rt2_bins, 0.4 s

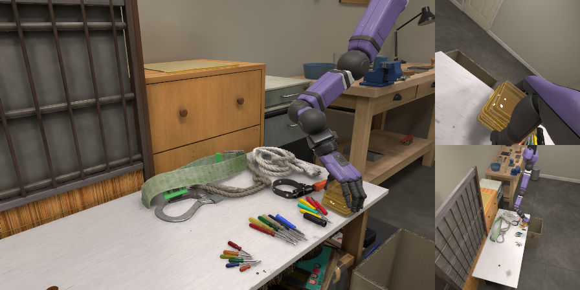R 445 111 25, 0 0 -100, 4 100 0, 77, tips 15 2 122, 21 93 122, 4 94 123, -13 93 120, -28 89 104. Base. Camera 1203 487 473, -59 -73 -34, -77 64 -3

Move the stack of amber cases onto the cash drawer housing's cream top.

0 128 129 161 128 128 128 85 128 128 128 128 128 128 128 128 128 129 129 128 128 128 128 128 128 128
